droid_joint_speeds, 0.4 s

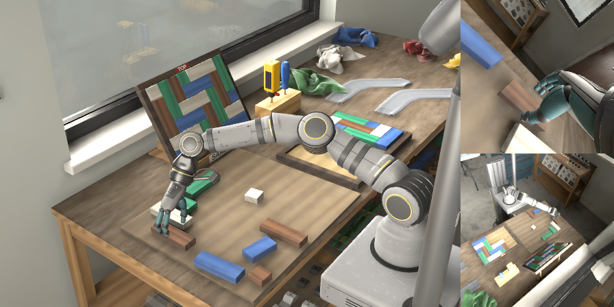R joints 5 66 52 54 -13 59 -68, 561 269 53, 0 0 -100, 0 100 0, 52, tips 13 7 104, 18 71 106, 3 71 105. Torso joints 481. Base. Camera -294 1040 959, 55 -65 -52, -78 -63 -3

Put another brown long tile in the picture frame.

[-0.01, 0.07, -0.02, 0.00, -0.01, -0.06, -0.03, 0.58, 0.000, 0.025, 0.000, 0.000, -0.023, 0.000, 0.000, -0.023, 0.000, 0.000, 0.000, 0.000, 0.000]
